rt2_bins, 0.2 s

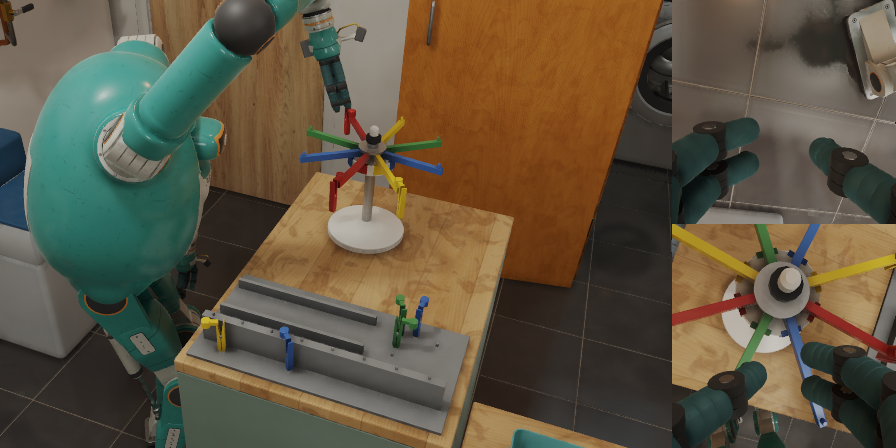R 423 -115 1211, 27 -23 -94, -16 -97 19, 20, tips 0 -19 146, 12 18 147, -12 18 147. L 67 331 372, -7 -6 -100, -36 -93 8, 30, tips 0 24 146, 12 -23 147, -12 -23 147. Base. Camera 132 -1375 1829, 19 79 -58, 98 -20 5

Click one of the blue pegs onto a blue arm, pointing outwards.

0 115 97 125 168 127 61 214 128 128 128 128 128 128 128 128 128 128 128 128 128 128 128 193 128 128 128 128 128 128 128 128 128 128 128 128
